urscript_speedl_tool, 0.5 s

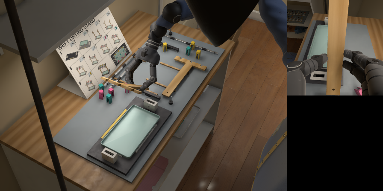R -25 1146 1194, -35 72 -60, -87 -1 50, 34, tips 0 -28 176, 15 28 178, -15 28 177. Base. Camera 1318, 0 71 70, 100 0 0

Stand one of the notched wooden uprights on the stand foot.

speedl(in_tool([0.208, -0.040, 0.168, -0.01, 0.68, -0.05]), a=5)
rq_move(223)
set_thumb([0.000, 0.000, 0.000])
set_index([0.000, 0.000, 0.000])
set_middle([0.000, 0.000, 0.000])
set_base([0.000, 0.000, 0.000])
